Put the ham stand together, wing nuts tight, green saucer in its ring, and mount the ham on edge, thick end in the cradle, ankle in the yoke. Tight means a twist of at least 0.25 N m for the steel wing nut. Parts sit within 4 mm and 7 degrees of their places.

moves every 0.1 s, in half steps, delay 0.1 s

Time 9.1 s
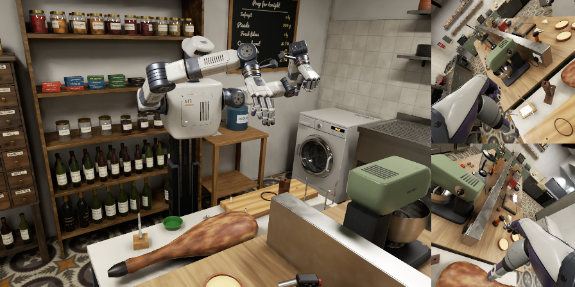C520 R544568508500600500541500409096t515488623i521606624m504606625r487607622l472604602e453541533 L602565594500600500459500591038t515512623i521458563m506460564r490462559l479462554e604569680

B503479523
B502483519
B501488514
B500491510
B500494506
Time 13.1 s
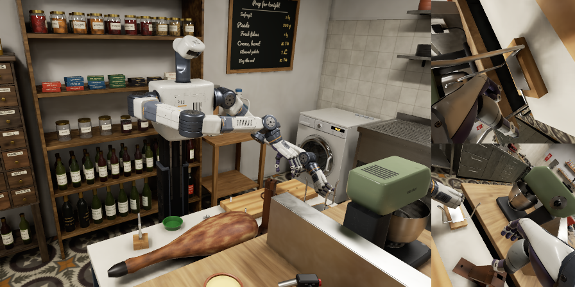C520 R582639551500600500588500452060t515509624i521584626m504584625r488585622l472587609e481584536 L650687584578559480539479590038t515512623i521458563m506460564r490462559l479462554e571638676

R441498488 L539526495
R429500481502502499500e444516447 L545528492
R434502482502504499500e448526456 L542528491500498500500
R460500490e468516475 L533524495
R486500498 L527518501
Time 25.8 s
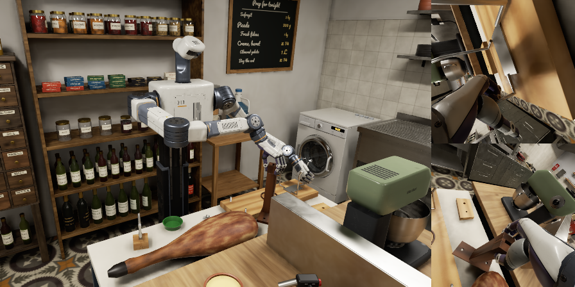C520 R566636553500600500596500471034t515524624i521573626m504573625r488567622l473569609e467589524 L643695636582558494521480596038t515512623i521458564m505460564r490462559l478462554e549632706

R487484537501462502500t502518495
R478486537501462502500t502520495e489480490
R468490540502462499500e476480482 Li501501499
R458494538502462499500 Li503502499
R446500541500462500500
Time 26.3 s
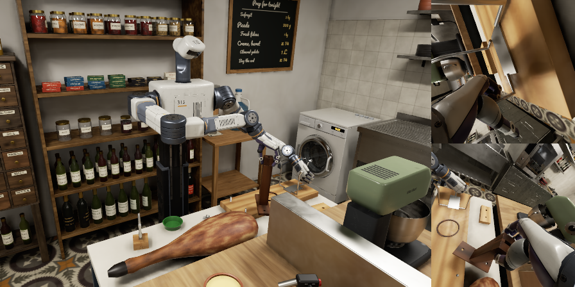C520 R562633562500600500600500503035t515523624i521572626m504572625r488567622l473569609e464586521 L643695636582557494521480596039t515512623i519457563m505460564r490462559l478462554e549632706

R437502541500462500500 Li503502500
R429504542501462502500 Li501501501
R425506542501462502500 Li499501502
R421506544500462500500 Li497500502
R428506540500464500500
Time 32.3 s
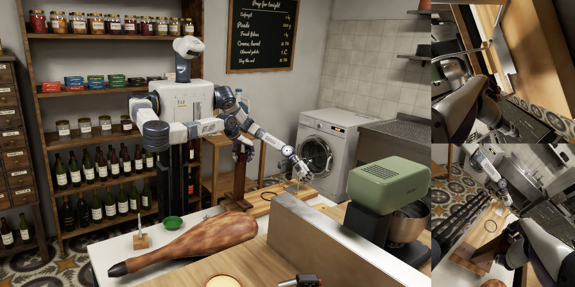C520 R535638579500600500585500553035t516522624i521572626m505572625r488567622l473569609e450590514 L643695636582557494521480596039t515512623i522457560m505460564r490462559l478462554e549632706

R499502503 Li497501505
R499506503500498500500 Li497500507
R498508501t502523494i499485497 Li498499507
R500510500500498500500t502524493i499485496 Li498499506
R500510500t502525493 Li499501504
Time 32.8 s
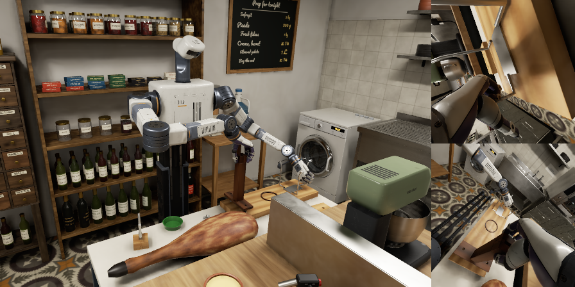C520 R535639579500600500584500554035t516522624i521572625m504572625r488567622l473569609e450591514 L643695636582558494521480596039t515512623i520457566m505460564r490462559l478462554e549632706

R500510500500498500500t501524493 Li501503498
R498514501 Li502503494
R498520501t502525493i500484496m500492497 Li503501493
R497526499t502527492i500483496m500491497e499494498 Li503500493
R497532495501498502500t502528491i500482495e498482496 Li503499494
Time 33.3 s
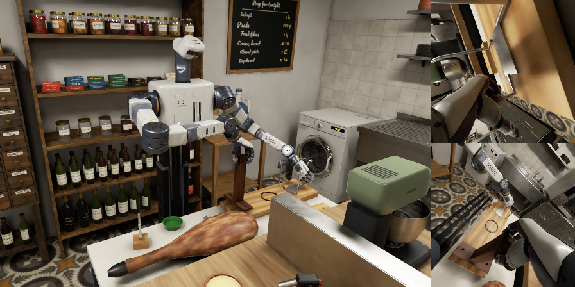C520 R535641579501600500584499555034t516523624i520572625m504572624r488567622l473569609e450592515 L643695636582558494521480596038t515512623i521458564m505460564r490462559l478462554e549632706

R497534493503498501500t502529491i500481495m500490498e496476495 Li501500496
R498534490503500501500t503531490i500482496m500491499e496472495 Li498501499
Rt503531489e499482498 Li497502503
Li497501506
R499520494t502529490 Li497500507
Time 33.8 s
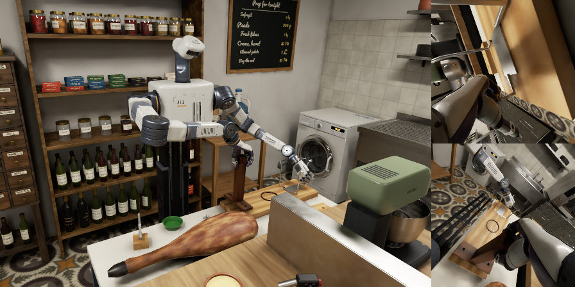C520 R535644579502600502583497556034t516524624i521573626m504573625r488567622l473569609e450585514 L642695636582557494521480596038t515512623i521457560m505460564r490462559l478462554e549632706

Rt502527491i499481495m500491497 Li498499507
Rt501526492i499482496 Li500500505
Li502502502
R500518496e503496501 Li502503496
R501512497499498503500e514442507 Li502502494
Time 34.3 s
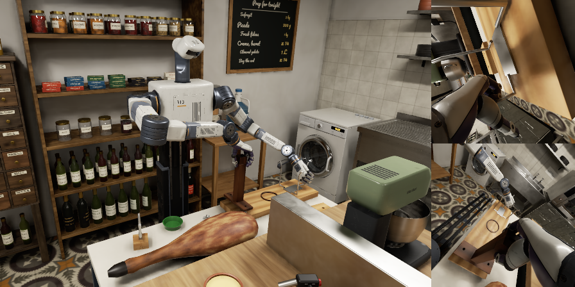C520 R534644579502600502583497556034t516524624i521573626m503573625r488567622l473569609e450585514 L642695636582557494521480596039t515512623i520457569m505460564r490462559l478462554e549632706

R501508493e519398513 Li503500493
R502506490e518422516 Li502500493
R503506492498502501500
R501508493 Li498501497
Li497503501
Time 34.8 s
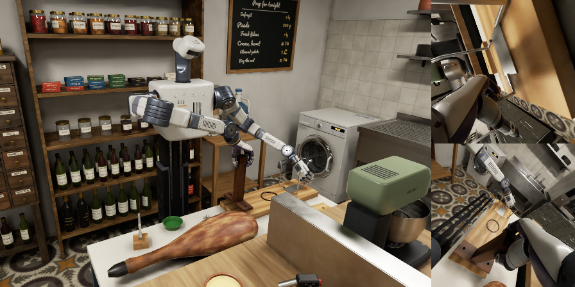C520 R535644578501600502583498556034t516524624i521573626m503573625r488567622l473569609e453569516 L643695636582557494521480596039t515512623i523457560m505460564r490462559l478462554e549632706

Rt502525492i500483496m501491498 Li497502504
Rt502524493 Li497500507
Ri500484496m501492498 Li498500507
Li500499507
Li502500505
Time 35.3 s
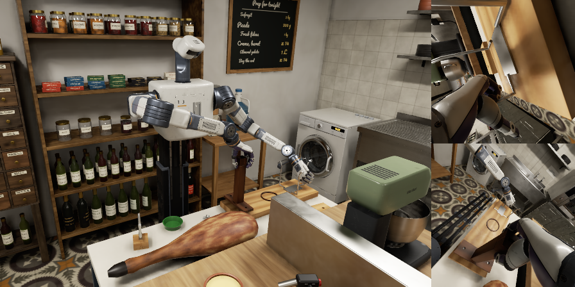C520 R535645577501600502583498556034t516524624i521573626m504573625r488567622l473569609e453569516 L642695636582558494521480596038t515512623i518458565m505460564r490462559l478462554e549632706

Li503500502
Rt502523493i499485497m500492498 Li502501495
Li503500493
R498498505 Li502500493
R499498507500498500500 Li500500494
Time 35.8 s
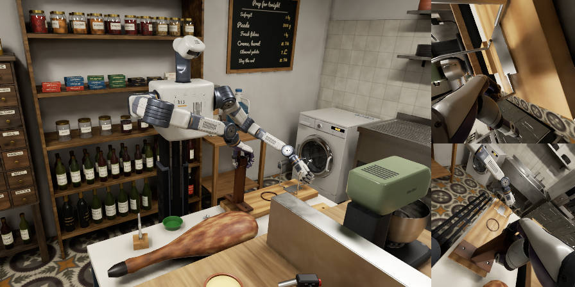C520 R535645577501600502583498556035t516524624i521573626m504573625r488567622l473569609e453569516 L643695636582558494521480596039t515512623i522457564m505460564r490462559l478462554e549632706

Li497502497
Li497503500
Li497502503
Li497501506
R499502503t502522494 Li499500507
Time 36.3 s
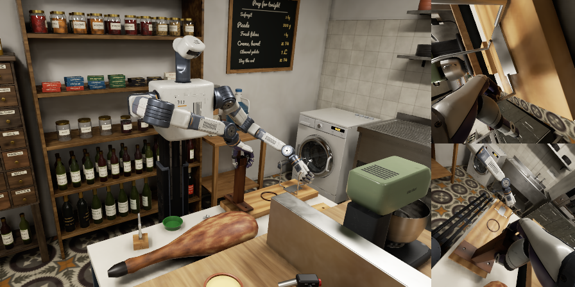C520 R535645578501600502582498557035t516524624i521573626m504573625r488567622l473569609e453569516 L643695636582558494521480596038t515512623i520459561m505460564r490462559l478462554e549632706

R498508501500502500500 Li501499507
R498512501 Li503499506
R500514500 Li503500502
R500516500 Li502501496
R499516498 Li502501493
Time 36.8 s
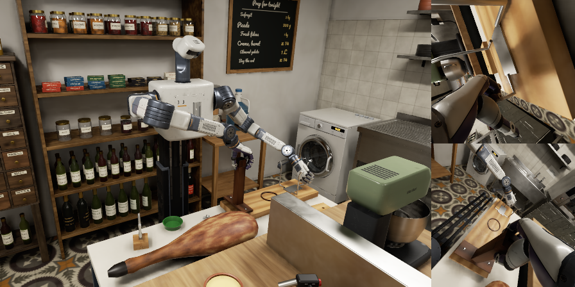C520 R534648578501600502583498556035t516523624i521573626m504573625r488567622l473569609e453571516 L643695636582558494521480596039t515512623i522457569m505460564r490462559l478462554e549632706

R497512499502500499500 Li501500493
Rt503522494i500486497m500493498 Li499500493
Li497501495
Li497502498
Li497502503
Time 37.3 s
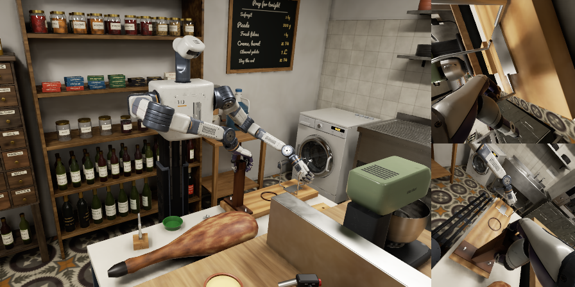C520 R534650578501600503583497556035t516524624i521573626m504573625r488567622l473569609e453573515 L643695636582558494521480596039t515512623i521457559m505460564r490462559l478462554e549632706

Li498500506
Li500500507
R500502500t501512498i499493499m500496499 L492494497i502500507
Rt500501500i500499500m500499500 L481484492i503500507
Rt500498500i500502500m500502500r500502500l500502500 L466470489i503500501
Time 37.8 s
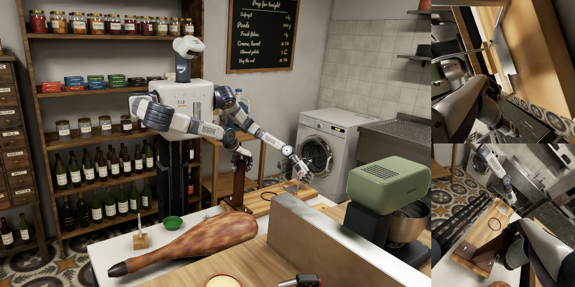C520 R534650578501600503583497556035t516523624i521573626m504573625r488567622l473569609e453573515 L642694635582558494521480596038t515512623i520458568m505460564r490462559l478462554e548631707

Rt500496500i500504500m500504500r500505500l500505500 L456452492i501500496
R497488499t500489500i500510500m500511500r500512500l500515500 L454440495i499500495
R498464501t499487500i500511500m500512500r500516500l500516500 L453436498
R501446502t499491500i500506500m500506500l500511500 L464450499i499500498
R501442502i500501499e488484497 L485476501
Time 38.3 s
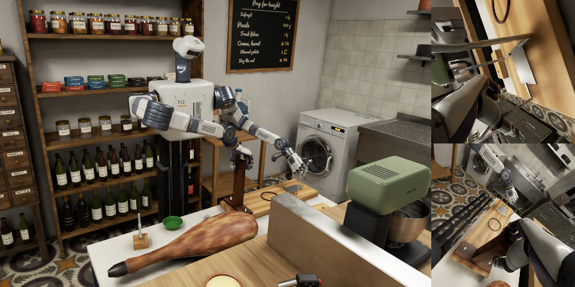C520 R534647578501600503583497556056t516513625i521583626m504584626r488579622l473583609e452571515 L631682634582558494521480596038t515512623i521458565m505460564r490462559l478462554e539630712

R503454496500502500500l500501500e485518492
R502480495e487528491
hold
hold
Rt500501500
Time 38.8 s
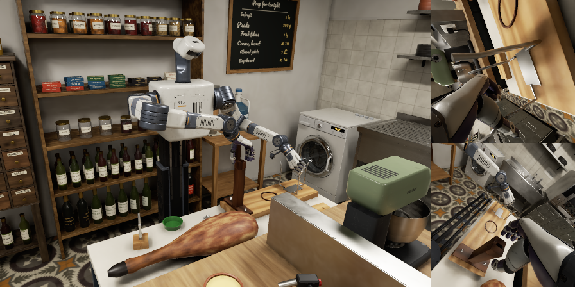C520 R534638577501600503583497555061t515509624i521584625m504585626r488585622l473587609e449572514 L629679634581558494521480596038t515512623i521458563m505460564r490462559l478462554e537630713

Rt499500500i499501500m500499500
Rt500495501i498507501m500488496r500494498l500499500
Rt500488501i496514501m501470481r501472488l502482500
Rt500483499i495517499m502465463r501461469l505460487
Rt500485497i496513497m502475461r502466456l507455462
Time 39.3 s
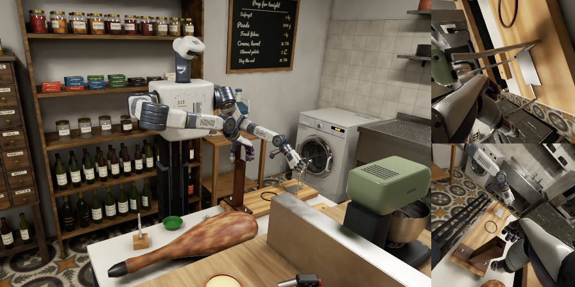C520 R534638577501600503583497555063t515503625i519593626m504569619r488573618l473581610e449572514 L629679634581558494521480596038t515512623i521458563m505460564r490462559l478462554e537630713

Rt500491498m501489474r501484460l504475455
Rl501494470
Rm500499493l500501487
Rr500501497
Rl500501497
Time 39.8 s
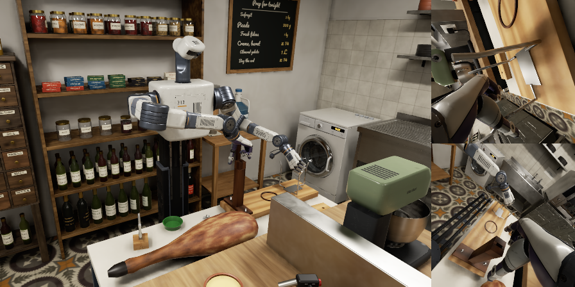C520 R534638577501600503583497555070t515488623i515602625m506543578r490540568l479539563e449572514 L629679634582558494521480596038t515512623i521458563m505460564r490462559l478462554e537630713

Rr500500499l500500498 Li500502504
Rl500500499 Li500505526m500499502
Li500488552m501499505r500500502l500500501
Li499449555m501498507r500500503l500500503
Li498437532m501499506r500498506l501499503
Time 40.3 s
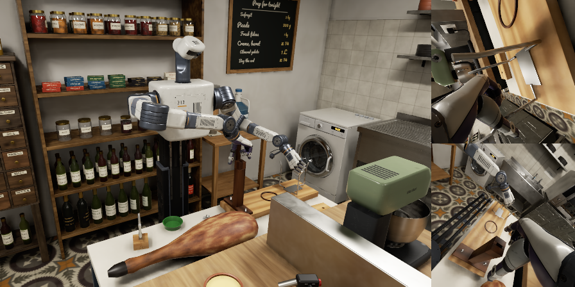C520 R534638577501600503583497555070t515488623i515602625m506543575r490540566l478539560e449572514 L629679634582558494521480596036t515512623i520463594m506459566r490462559l478462554e537630713

Li496451506m500498505
Li496479497l501500502
Li497492498m500498502l501500502
Lm500499501r500499501
R499500498t501503501i500497500
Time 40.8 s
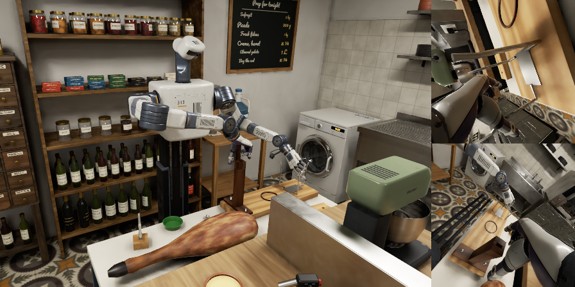C520 R534638577501600503583497555070t515488623i515602625m506543575r490540566l478539560e449572514 L629679634582558494521480596071t515512623i516396624m506457574r490460565l479462559e537630713

R492488488501512502500t500511501i499488500 Lr500500501
R481472474502526504500t500511501i500490500
R474464464503534505500t500513500i500493499
R472464460505538506500t500511500i500491499
R476472463504538505500t500512500i500489500
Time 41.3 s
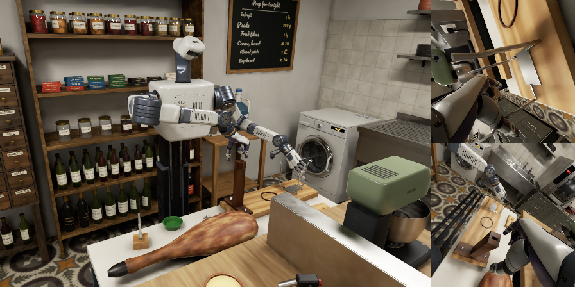C520 R530632571499600504593499538049t515502624i515589626m506543575r490540566l478539560e444567512 L629679634581558494521480596071t515512623i515396624m506456574r490460566l479461559e537630713

R478484468503538505500t500512500i500489500
R479494474503538507500t500511500i500488500
R478502477503536507500t500510500i500488500
R479508479503536505500t500509500i500489500
R480514481503538505500t500509500i500494500
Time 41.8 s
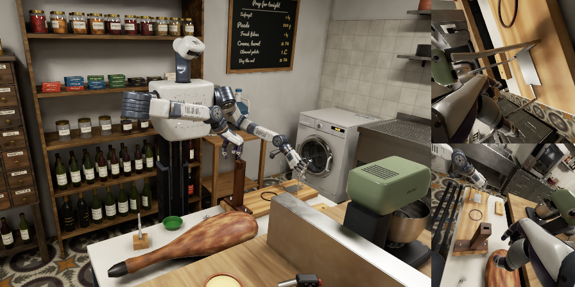C520 R523629564496600509600503503022t515520624i515570626m506543575r490540566l478539560e435562511 L629679634581558494521480596071t515512623i515396624m506456574r490460566l479461559e537630713

R480518485503538505500t500501499i500496499
R481522487504536505500t501511497i502485496m500500498r500500498l501500498
R479526488504538505500t500504500i500499500m500501500r500501500l501500500
R479528488503538507500t500502501r500500501
R480530490503538507500i499505501m500500501r500500501
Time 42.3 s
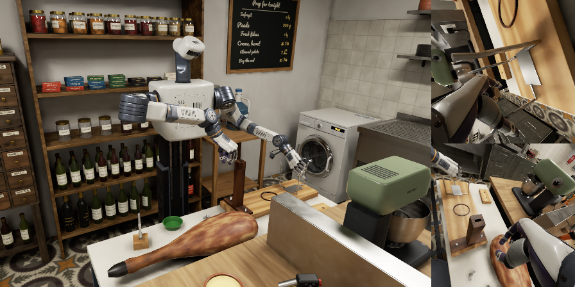C520 R518635560496599514594509468007t515530623i516560624m506544574r490540565l479539559e433565510 L629679634581558494521480596071t515512623i515396624m506456574r490460566l479461559e537630713

R481532492503536505500t501510498i502490497m500499498r500500499l500500499e512510501
R481534493503536505500t500501500i500501500m500499500r500501500l500500499
R481534493503538505500r500500501
R481538493503538507500r500500501l500500501
R481540493503536507500i499503501
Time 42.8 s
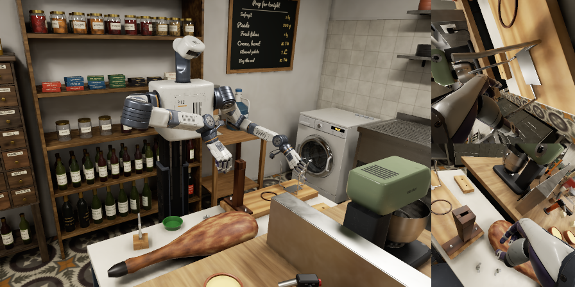C520 R512644558496598519577515437007t515531624i516563625m506543574r490540566l479539559e435569510 L629679634581558494521480596071t515512623i515396624m506456574r490460566l479461559e537630713

R482542495503536505500
R481544498503538505500
R480548500503538505500
R482552500503536505500
R482556500504536505500
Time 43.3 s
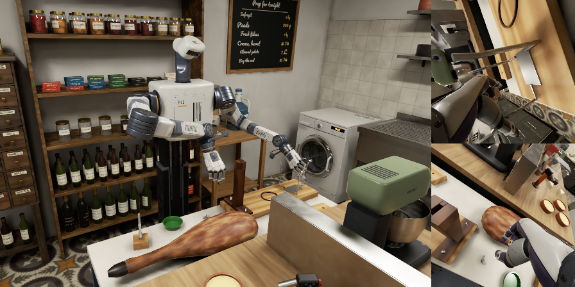C520 R507656557499597523549521416009t515530624i515564626m506543575r490540566l478539560e440578510 L629679634581558494521480596071t515512623i515396624m506456574r490460566l479461559e537630713

R481558502504538505500
R480560505503538507500
R481566507503538507500
R484566508503536505500
R484566508503536505500
